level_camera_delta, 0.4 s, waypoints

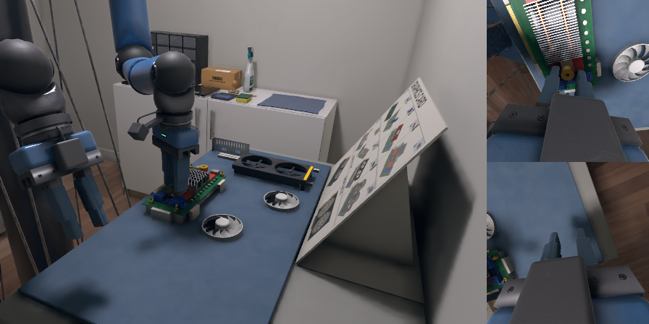R -203 284 397, 39 89 -26, -56 0 -83, 28. L -121 332 629, 0 100 0, 69 0 -72, 28. Base. Camera 1253, 2 41 91, 100 -6 0

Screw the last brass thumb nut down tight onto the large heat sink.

L500505500500427500500 B500500500
